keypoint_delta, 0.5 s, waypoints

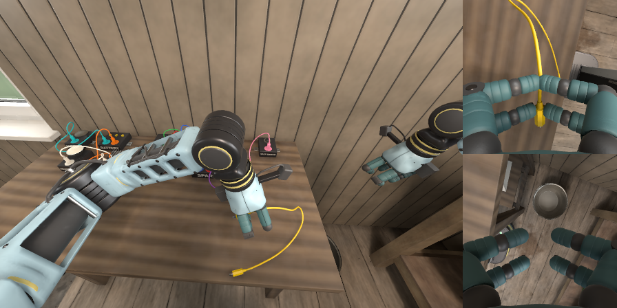R 410 383 314, -5 98 17, 96 1 26, 22, tips 19 -19 109, 19 19 109, -19 19 109, -19 -20 109. L 55 362 194, 32 95 1, 12 -4 -99, 0, tips 19 4 107, 19 -6 107, -19 -11 106, -19 11 106. Base. Camera 528, 0 68 74, 100 0 0

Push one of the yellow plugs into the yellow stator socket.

R500500500505500501496500499i500500500m500500500r500501500 L460324512597436505591445503t501485486i500521477m500520480r500480481 B500500500
